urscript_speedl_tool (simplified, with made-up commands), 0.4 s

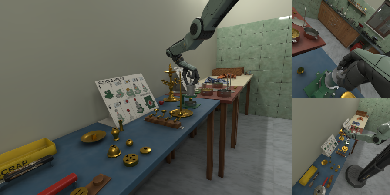R 311 180 1122, 0 100 1, 93 0 -38, 25, tips 11 34 148, 31 76 149, 8 81 149, -13 52 67. Base. Camera 357, -2 23 97, 100 8 0

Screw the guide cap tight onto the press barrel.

speedl(in_tool([0.002, 0.001, -0.020, 0.01, 0.01, -0.15]), a=5)
rq_move(192)
set_thumb([-0.012, -0.026, 0.005])
set_index([0.002, 0.012, 0.002])
set_middle([0.001, 0.018, 0.003])
set_ring([0.000, 0.000, 0.000])
set_base([0.000, 0.000, 0.000])
